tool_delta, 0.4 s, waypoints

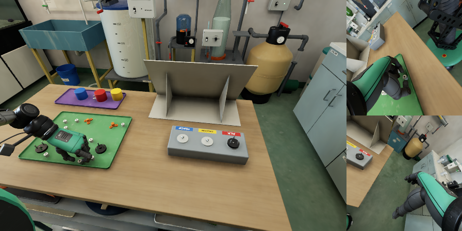R 413 274 163, 0 100 -1, 29 1 96, 96, tips 15 -12 123, 21 106 124, 4 106 125, -13 107 122, -28 104 102. L -343 517 338, -1 100 0, -99 -1 10, 14, tips 17 -27 106, 17 -67 107, 6 -43 75, -10 -41 66, -22 -39 59. Base. Head 17 39. Camera 531, -1 67 75, 100 1 0

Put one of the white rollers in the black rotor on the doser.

R500500500t500500500 L501500502500500500494t500495500i500504500m500500500r500500500l501500500 B500500500
